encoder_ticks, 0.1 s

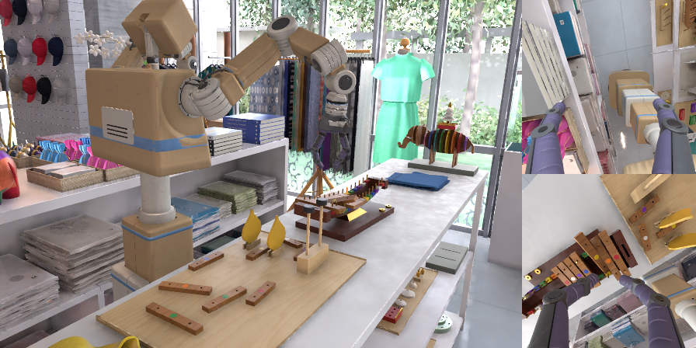R joints 130 10 97 109 68 35 -1, 241 -536 219, 0 10 -100, -87 50 5, 30, tips 0 -24 146, 0 23 147. L joints 130 35 -104 118 -84 32 -99, 332 240 255, 0 0 -100, 0 -100 0, 126, tips 0 75 146, 0 -74 147. Torso joints 565. Base. Camera -756 -1219 498, 70 67 -25, 69 -72 1
3531,2158,3150,3287,2824,2449,2035,30,0,-24,146,0,23,147,3523,2443,869,3385,1097,2417,920,126,0,75,146,0,-74,147,565,0,0,2048

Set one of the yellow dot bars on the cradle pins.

3533,2172,3128,3340,2833,2362,1895,30,0,-24,146,0,23,147,3523,2443,869,3386,1097,2416,920,126,0,75,146,0,-74,147,565,0,0,2048
